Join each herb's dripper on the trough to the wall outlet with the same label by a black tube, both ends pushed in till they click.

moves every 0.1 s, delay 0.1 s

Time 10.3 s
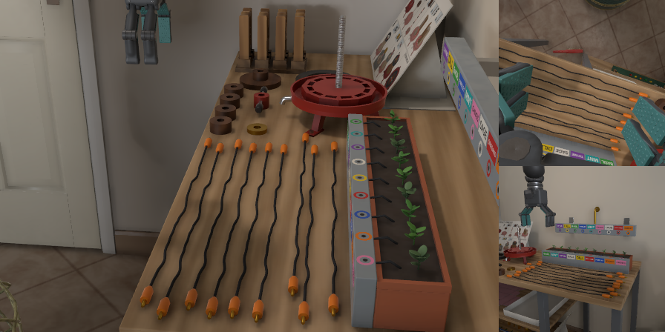C526 R456586532500600500508500600112e385439496

hold
B504500503
B516500512
B530501523
R505503502 B542501532
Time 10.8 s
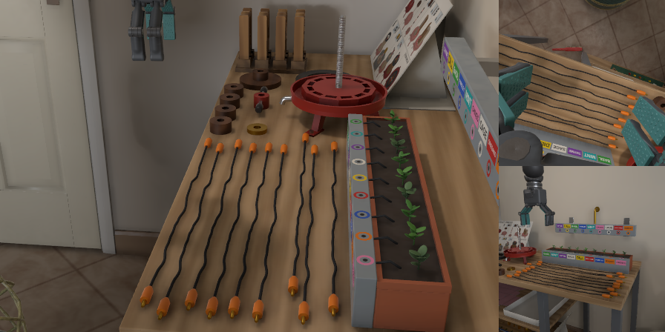C526 R460586535501600501505499600112e389439497

B550502537
B553502540
B551502538
B545501533
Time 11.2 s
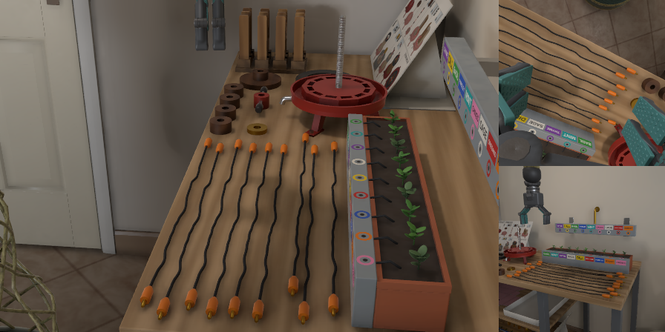C526 R484587554500600500494500600112e415439507

B534501525
B519500515
R496497498
hold
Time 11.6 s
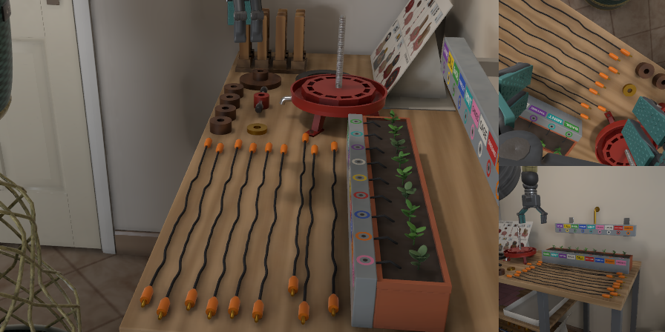C526 R496587565500600500488500599112e433439515

hold
hold
hold
hold
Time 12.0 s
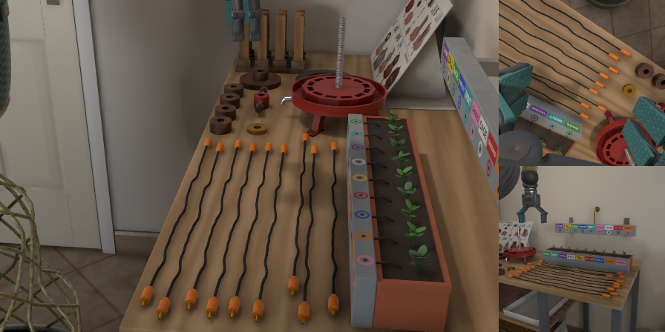C526 R496587565500600500488500599112e433439515

hold
hold
hold
R508503504500494500493
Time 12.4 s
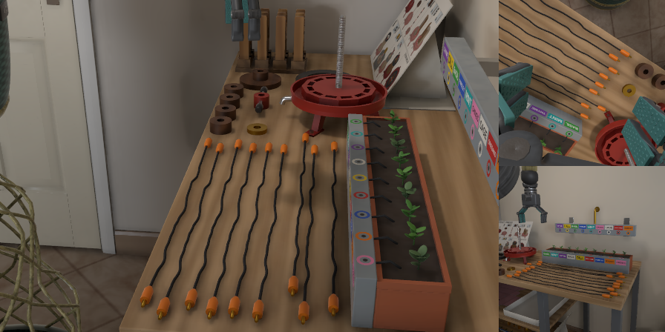C526 R495586565500600501488500599112e432439515

R516506508500486500478
R528511513500477500500
R537516517500469500474
R541517518500466500500
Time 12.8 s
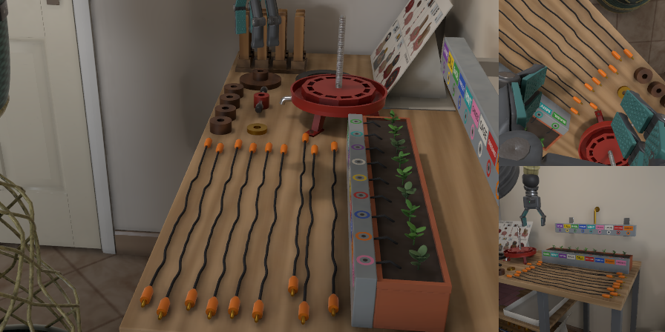C526 R504590569500600500462500593087e440444513

R541517519500466500481
R540520519500466500500
R539525519501466499488
R538536519501467499500e539550498
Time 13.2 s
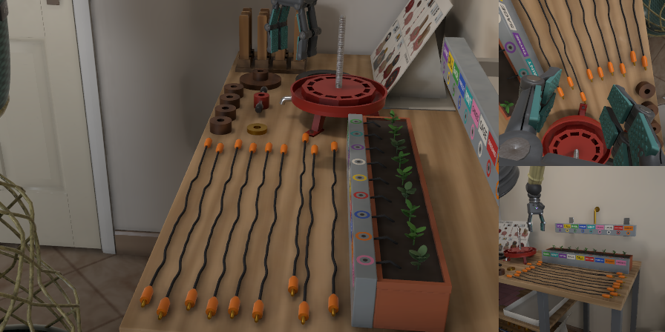C526 R522598577499600500421499562056e458460510

R536546517500469499497e539555503
R531555514500474499500
R525557512501479499500
R516551510501485499500
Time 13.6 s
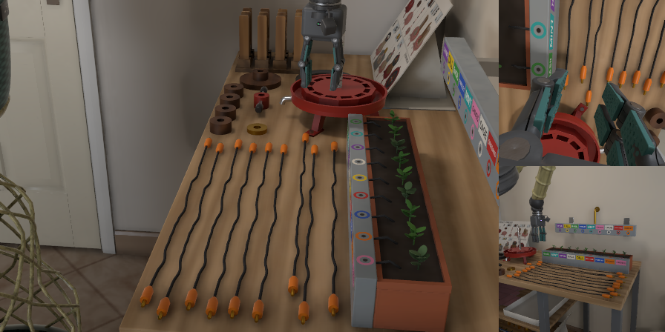C526 R536619583499600499403499524046e474483511

R510540507501490499500
R505522503500495499500
hold
hold
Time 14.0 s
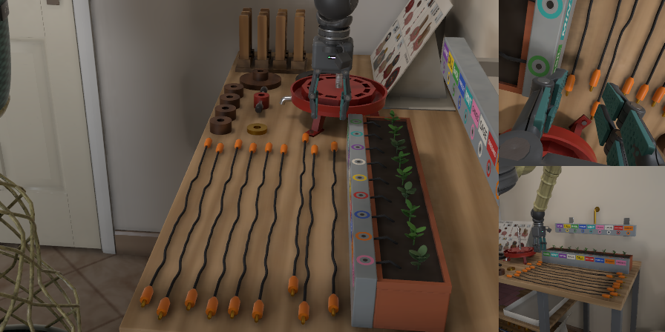C526 R541633585499600500401499511046e481498515

hold
R504502500500500493475
R508506500499500487500
R507515500499500487500
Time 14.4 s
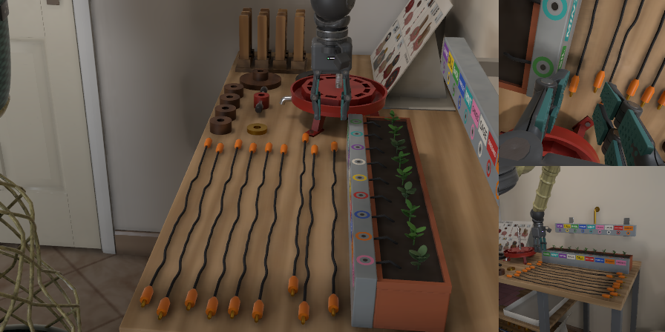C526 R542634585506600500401506511032e480496517

R506526500499500489500e495502528
R503536499499500493500e500514525
R501536500
R500527500
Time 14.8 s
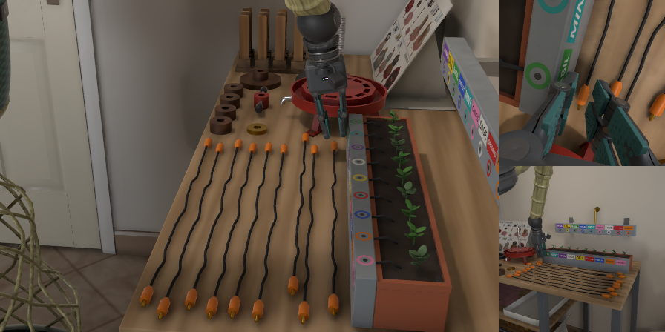C526 R544646585519598498402519511021e478497528

R499516500500500499500
R499509500
R499507500500500500500
R498506500501500505500
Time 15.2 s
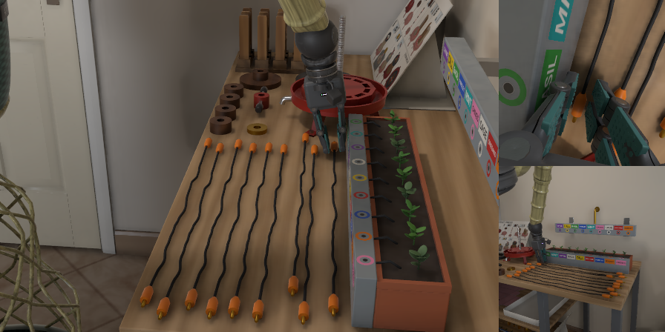C526 R544652585520598498403520511021e479502532

R497505501501500511500
R497504500502501513500
R497504500502501513500
R498503501501500508500
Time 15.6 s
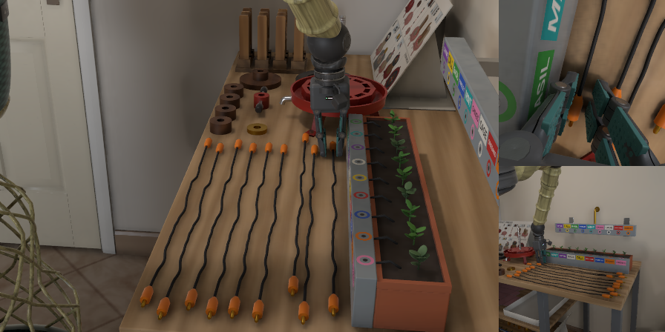C526 R543655585505600500401505512021e484510523

R499503501
hold
hold
R500501499500500500479
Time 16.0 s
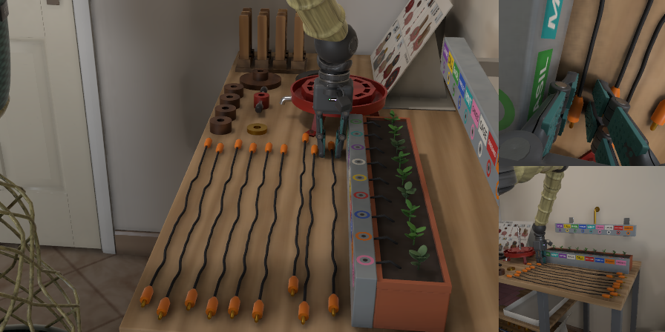C526 R542655586500600500401500512021e486514520

hold
hold
hold
R500500500
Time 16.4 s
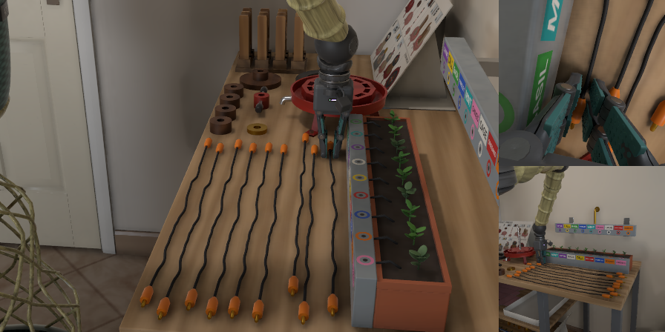C526 R542656585500600500401500512013e486514520

hold
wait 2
R498486500
R497469500
R496451501e492467488
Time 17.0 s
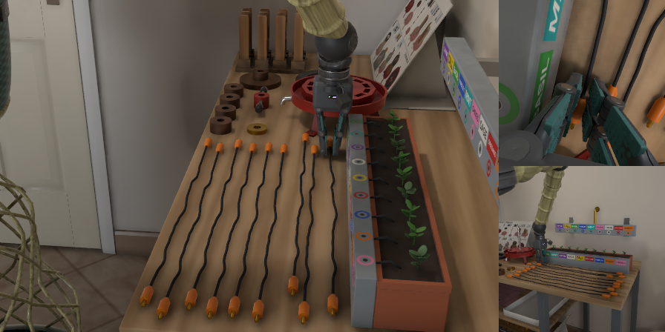C526 R542652585501600500401500512013e485513519

R494442501
R495437500500501500500
R496438498500503501500
R498437494500508501500e483462483
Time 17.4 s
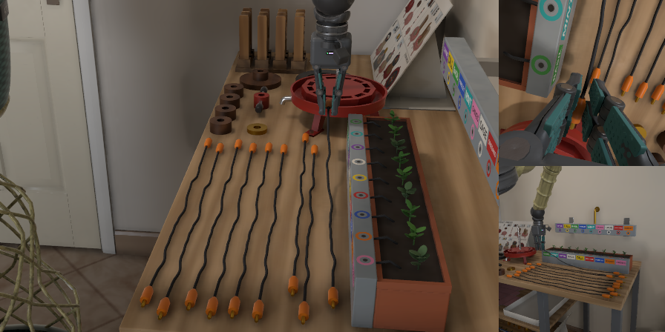C526 R540627585501600501401501513013e480496514

R501440489500513501500e483464483
R506449480500520501500e483468485
R511460473500527501500e485473487
R514475469499532500500e489481490
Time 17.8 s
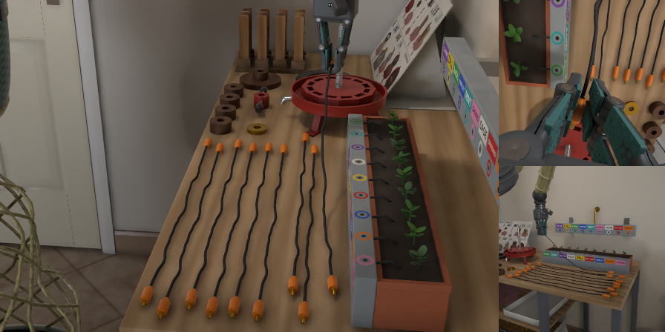C526 R541603578501600501407500536013e472480507

R516487468499533500500e492487494
R516494468500533500500
R516494468500533500500
R516493468499533500500
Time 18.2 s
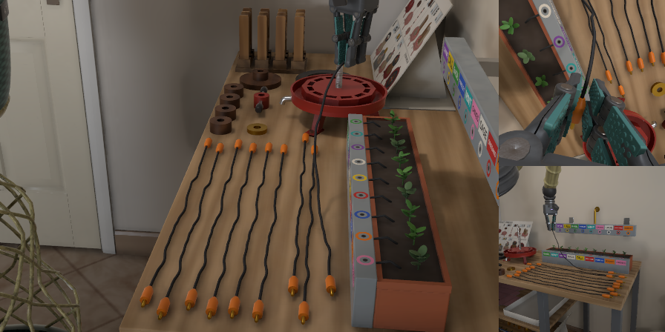C526 R548598565500600501435500576013e469473504

R516494468499533500500
R519495469499533500500
R524499470500531500500e503505499
R537509475500528500500e514521502
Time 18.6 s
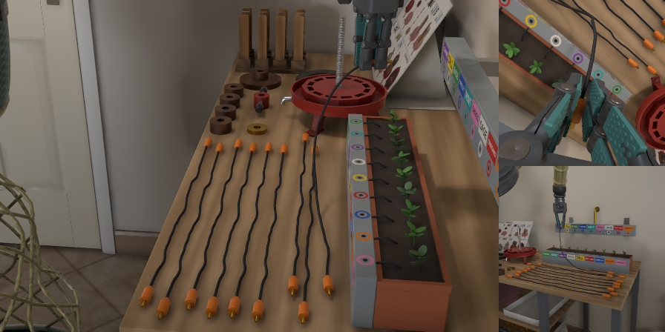C526 R556595551500600500479500598013e467471504

R547519481500523500500e523536507
R545524489499515500500e523540510
R535520496499508499500
R518510499500504498500
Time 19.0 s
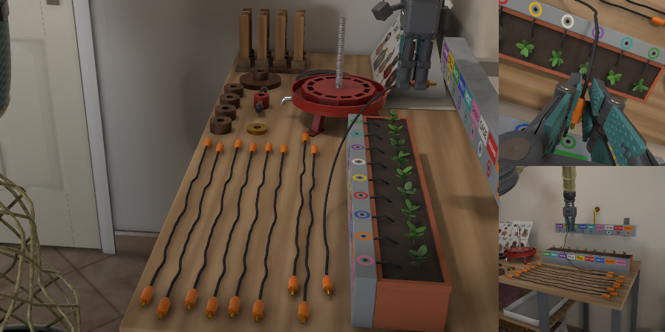C526 R574603543499600500509500600013e475484506

R505502501
hold
R500499501
hold
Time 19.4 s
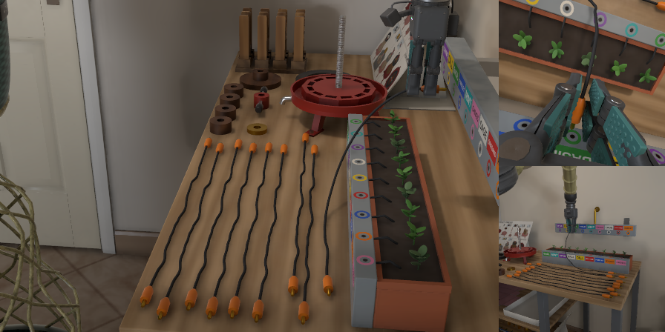C526 R577605543501600500511500599013e478489507

R501500501
R505499502
R508499503499499501500
R508500502
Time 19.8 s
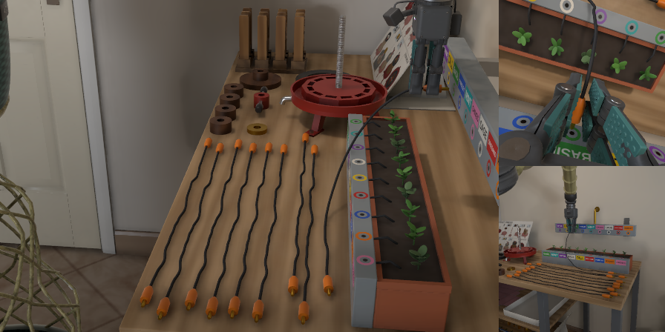C526 R578604544500600500511500599013e478490507

R507501500500500500500
R507500499
R506499499
hold
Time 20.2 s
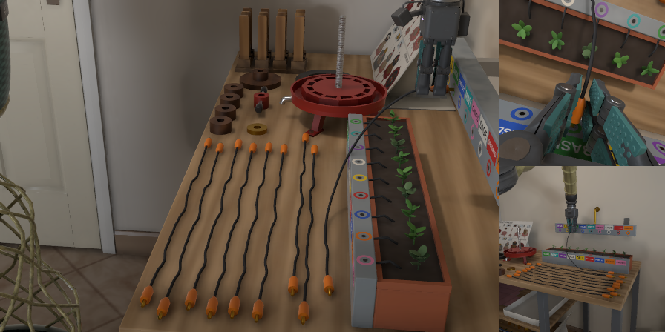C526 R581605544499600500511500599013e480494509

R503499500
hold
hold
R505499500
R509499499
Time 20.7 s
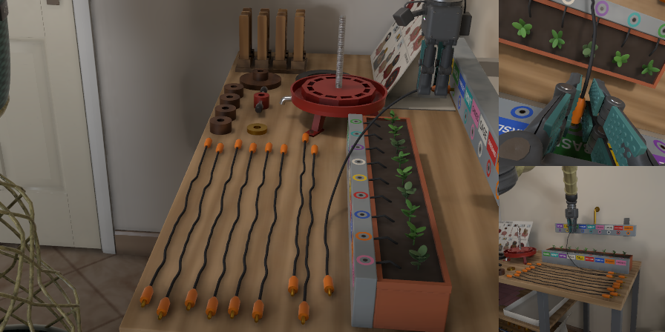C526 R582605544499600500511500599013e480495509

R512499499
R514499499
R514499499
R513499499
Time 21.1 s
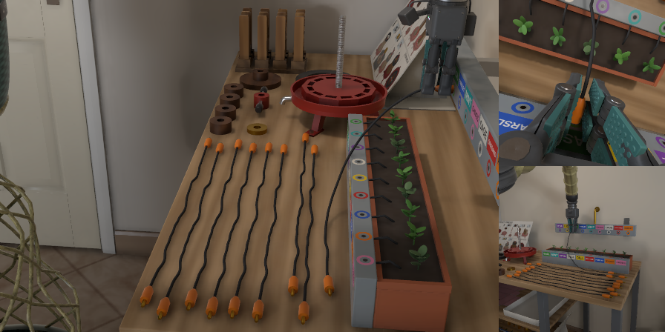C526 R584605544498600500511500599013e481498509

hold
hold
R507499499
R502499500
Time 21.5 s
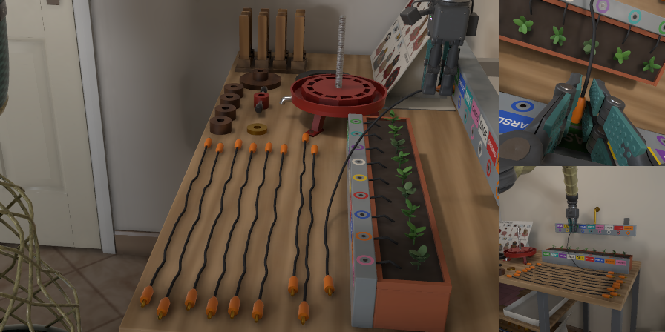C526 R584605544497600500511501599013e482499510

R501499500
hold
hold
R500500500500500500500
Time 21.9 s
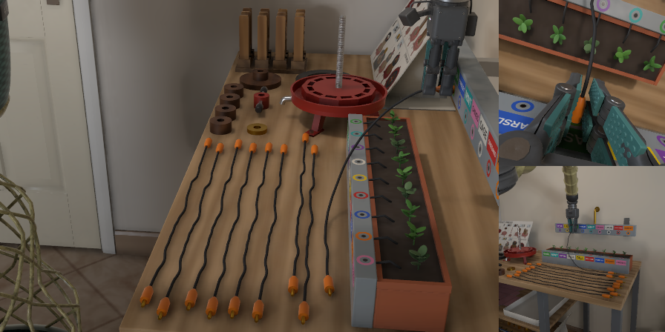C526 R584605544498600500511500599013e481497509

hold
hold
hold
R500500501500500500513
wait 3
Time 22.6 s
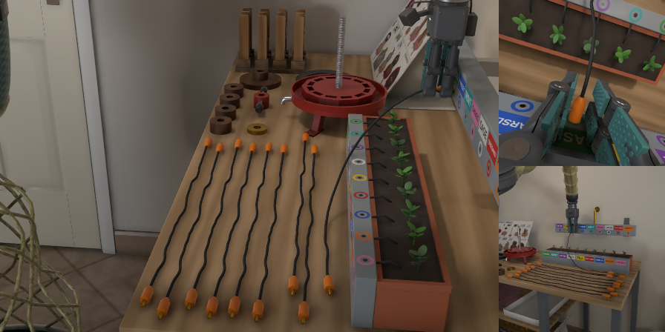C526 R584605544498600500511500599026e481497509

R499495500
R498484500
R494472496500502500500
R484465485500509500503
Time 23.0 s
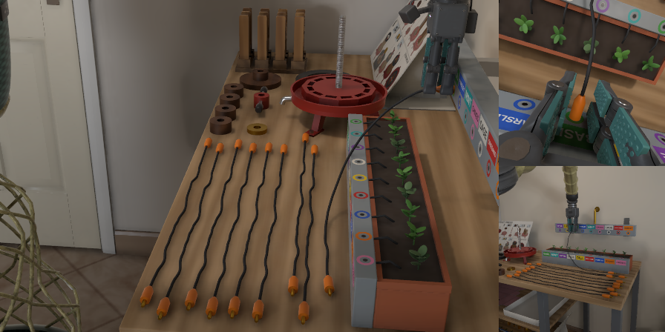C526 R584602544498600500511500599026e480495509

R474469472500517500505
R467485459500524500500
R464501452500529500503
R463508449499531501500
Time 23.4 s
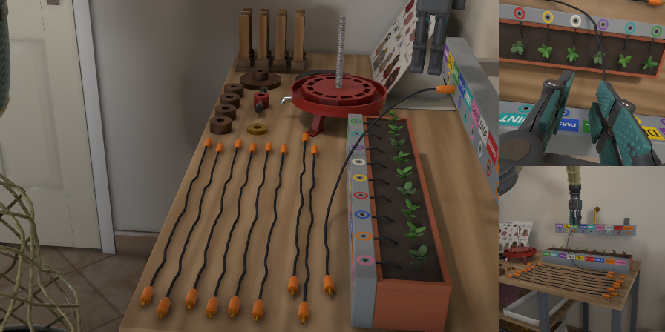C526 R574591533499600500533500594031e472478503

R462507449499531501503
R461506449500531500500e479473482
R461506449500531500504e480476483
R462507449499531501500e482480487
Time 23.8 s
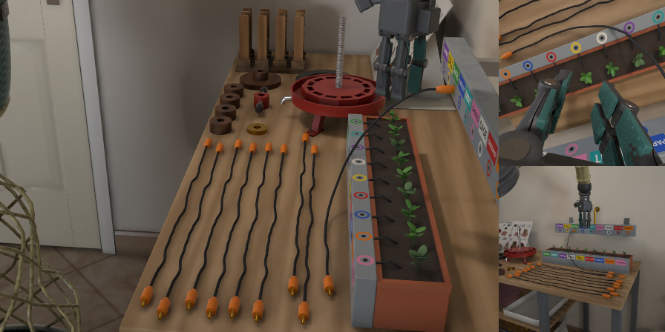C526 R558594511500600501572500569037e462465495

R463508450499530501500
R463510450499530500503
R464515452499529500505
R468526456499526501500
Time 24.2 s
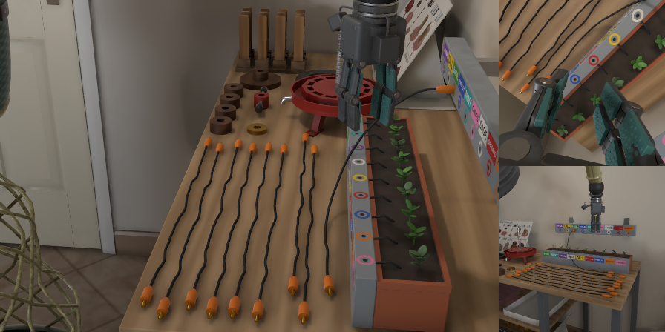C526 R541598488500600501595500530043e455457489

R473540464499522501500
R481552474499516501500
R487554483499511500500
R492547490499507500500
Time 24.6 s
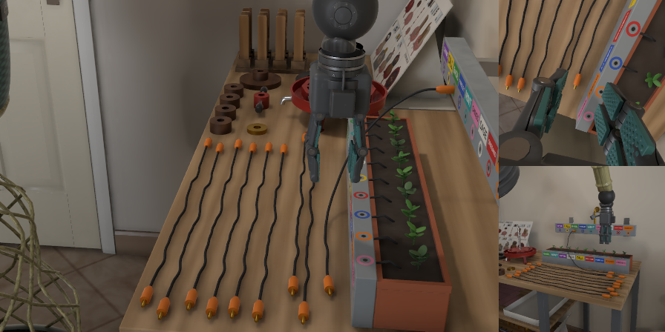C526 R530614472500600501600500497046e458461485

R495536494
R497525497500501500500e511516492
R498515499
hold
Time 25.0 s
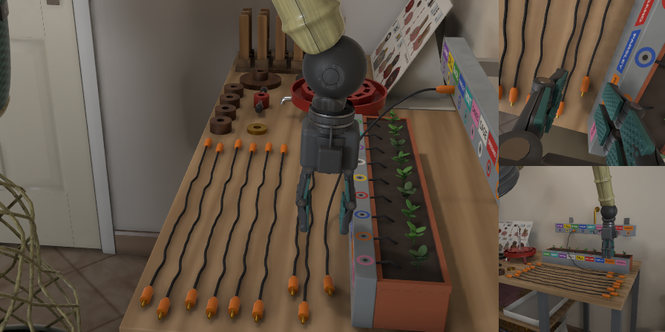C526 R527631469499600500599501490046e466471483

hold
hold
R500500501
R500500500500501500500
